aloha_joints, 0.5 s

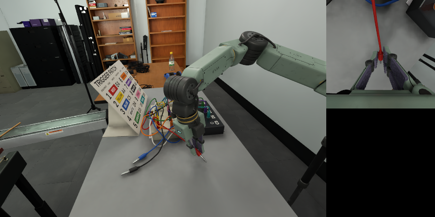R joints 22 112 -103 85 -62 93 101, 720 151 55, -19 -15 -97, -66 -71 24, 13. Torso joints 600. Base. Camera 721 558 447, 22 -84 -49, -97 -22 -6
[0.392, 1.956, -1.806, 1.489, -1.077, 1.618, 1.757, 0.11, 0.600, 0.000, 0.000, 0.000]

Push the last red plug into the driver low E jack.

[0.394, 1.938, -1.747, 1.584, -1.084, 1.624, 1.871, 0.00, 0.599, 0.000, 0.000, 0.000]
